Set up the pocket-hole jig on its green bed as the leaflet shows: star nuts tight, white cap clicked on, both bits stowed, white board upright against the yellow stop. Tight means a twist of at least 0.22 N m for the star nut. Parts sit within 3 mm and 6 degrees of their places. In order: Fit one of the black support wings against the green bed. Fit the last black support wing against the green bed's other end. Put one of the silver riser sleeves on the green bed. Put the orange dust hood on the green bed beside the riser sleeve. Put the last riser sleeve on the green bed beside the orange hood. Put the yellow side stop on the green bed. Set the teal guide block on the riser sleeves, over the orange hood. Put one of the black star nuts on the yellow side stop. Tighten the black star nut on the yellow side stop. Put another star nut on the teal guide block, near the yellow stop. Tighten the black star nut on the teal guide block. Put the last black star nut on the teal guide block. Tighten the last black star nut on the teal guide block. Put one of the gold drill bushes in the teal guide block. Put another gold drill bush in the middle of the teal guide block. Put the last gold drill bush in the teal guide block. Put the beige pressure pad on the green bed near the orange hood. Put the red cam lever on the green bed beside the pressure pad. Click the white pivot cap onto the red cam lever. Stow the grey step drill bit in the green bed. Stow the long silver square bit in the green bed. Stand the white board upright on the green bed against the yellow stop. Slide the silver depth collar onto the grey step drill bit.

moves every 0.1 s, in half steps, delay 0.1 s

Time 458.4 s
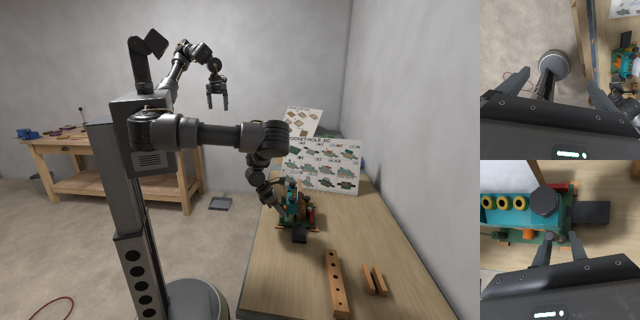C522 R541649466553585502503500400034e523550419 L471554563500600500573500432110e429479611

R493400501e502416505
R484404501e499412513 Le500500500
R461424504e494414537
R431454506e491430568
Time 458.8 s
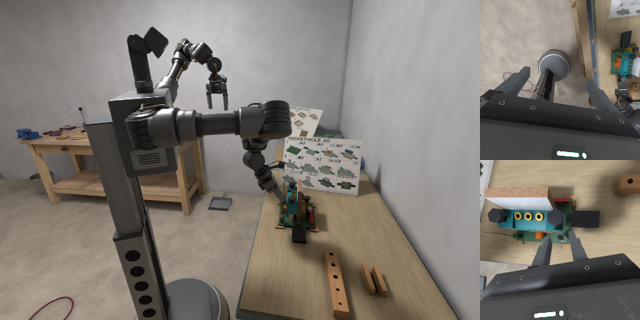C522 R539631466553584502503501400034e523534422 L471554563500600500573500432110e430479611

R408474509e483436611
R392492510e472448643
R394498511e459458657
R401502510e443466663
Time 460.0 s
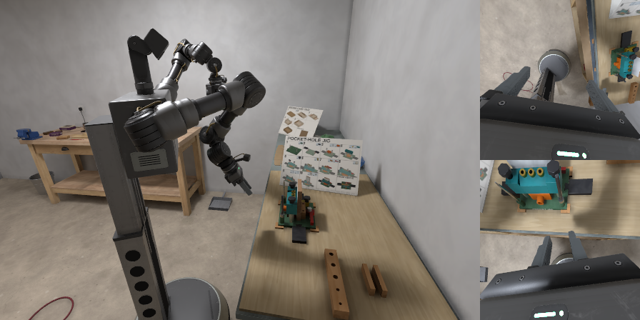C522 R506627469553584502503500400034e508522469 L471554563500600500573500432110e429479611

hold
hold
hold
hold
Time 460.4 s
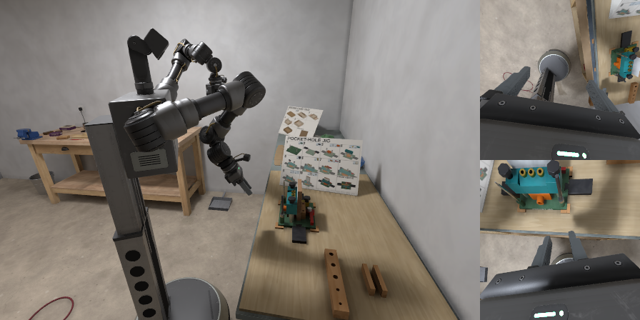C522 R506627469553585502503500400034e508522469 L471554563500600500573500432110e429479611

hold
hold
hold
hold
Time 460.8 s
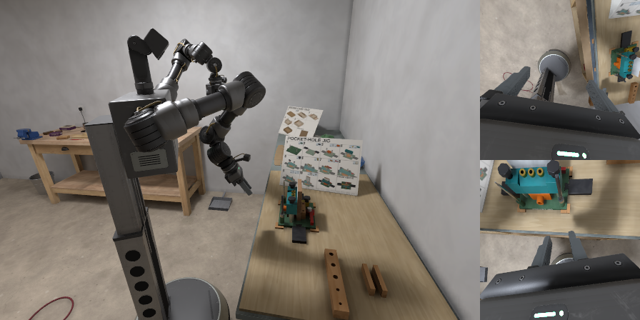C522 R506627469553585502503500400034e508522469 L471554563500600500573500432110e429479611

done
